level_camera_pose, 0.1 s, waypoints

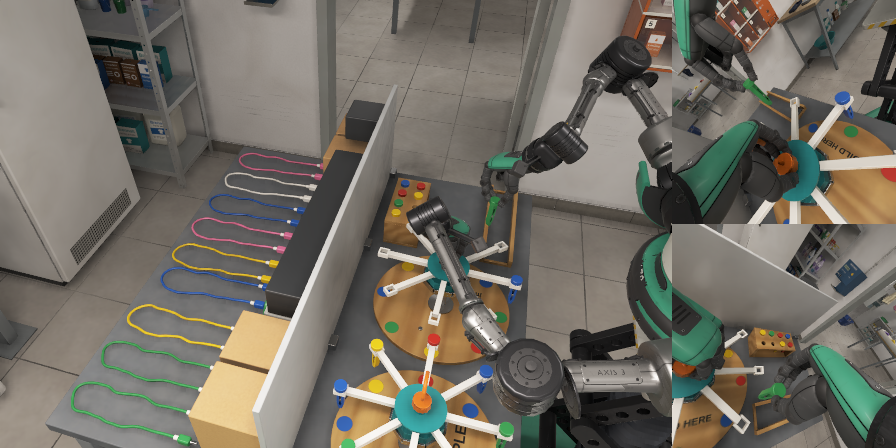R 345 777 910, -1 100 0, -61 0 79, 15, tips 15 28 124, 24 58 125, 7 58 125, -10 42 56, -22 42 51. L 242 866 809, 0 100 1, -64 1 -77, 23, tips 17 -25 124, 23 -64 125, 3 -63 125, -12 -59 122, -28 -62 109. Base. Camera 1023, 0 68 73, 100 1 0
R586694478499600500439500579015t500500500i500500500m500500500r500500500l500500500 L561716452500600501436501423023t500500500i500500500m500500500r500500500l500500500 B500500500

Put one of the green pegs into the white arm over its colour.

R592697470500600500448500585001t502525492i498486495m499487494l501498501 L561720452501600501437501423009t502461483i498521492m501509497r500499500
